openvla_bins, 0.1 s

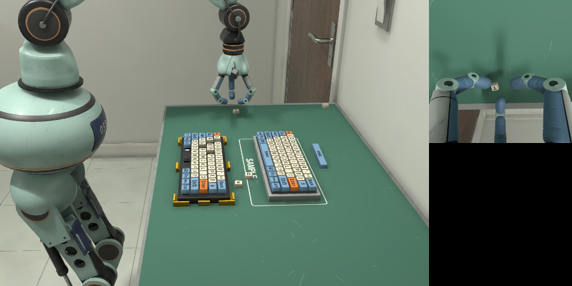R 53 -121 1370, 0 90 43, -87 -21 44, 36, tips 0 -26 133, 22 13 132, -23 13 132. Base. Camera 540, 0 -90 -43

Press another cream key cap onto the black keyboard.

130 127 139 128 115 123 64 128 128 128 128 128 128 128 128 128 128 128 128
